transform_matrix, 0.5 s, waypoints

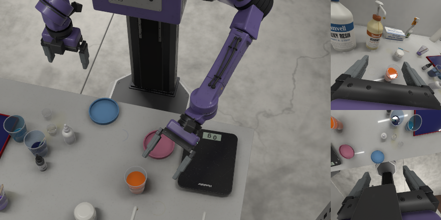R 533 -80 300, 0 0 -100, 0 -100 0, 94. L 737 245 175, 81 -40 -43, -37 -92 14, 94. Camera 1302 386 1359, -53 -12 -84, -23 97 1
right matrix: 1.000 0.000 0.000 0.533 0.000 -1.000 0.000 -0.080 0.000 0.000 -1.000 0.300; gripper: 0.094
left matrix: 0.451 -0.374 0.810 0.737 -0.050 -0.917 -0.396 0.245 0.891 0.138 -0.432 0.175; gripper: 0.094

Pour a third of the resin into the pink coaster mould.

left matrix: 0.397 -0.703 0.589 0.704 -0.374 -0.710 -0.596 0.234 0.838 0.017 -0.545 0.129
